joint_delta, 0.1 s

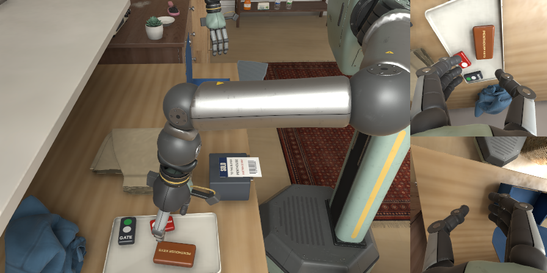R joints 113 52 -122 102 -70 23 26, 498 -287 144, -12 19 -97, -37 90 22, 36, tips 0 -28 145, 23 26 147, 0 26 147, -23 26 147. L joints 108 74 -116 85 -71 4 2, 532 547 120, 18 -1 -98, 17 98 2, 63, tips 0 41 145, 23 -40 147, 0 -40 147, -23 -40 147. Torso joints 728. Base. Camera 387 973 721, 10 -76 -64, -99 -12 -1

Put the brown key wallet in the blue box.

R492539520523517480584501t500500500i500499500m500500500r500500500 L480519505505531482552503t500502500i500499500m500498500r500499500
